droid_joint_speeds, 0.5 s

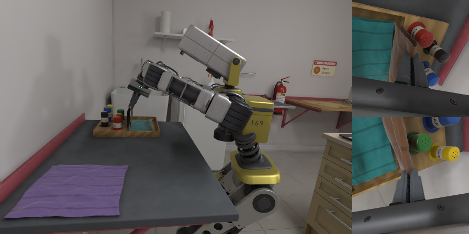R joints 90 59 -67 88 88 -88 -76, 539 -315 150, 37 18 -91, 89 22 40, 3. L joints 110 -14 -92 61 -94 93 -2, 490 -123 151, 39 10 -91, 89 23 40, 3. Torso joints 268. Base. Camera 182 867 363, 8 -97 -25, -99 -10 6

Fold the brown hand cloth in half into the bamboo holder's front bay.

[-0.02, 0.04, 0.01, 0.05, 0.01, 0.03, -0.01, 0.95, 0.00, 0.00, -0.02, 0.05, -0.02, 0.00, 0.05, 0.95, 0.000, 0.000, 0.000, 0.000]
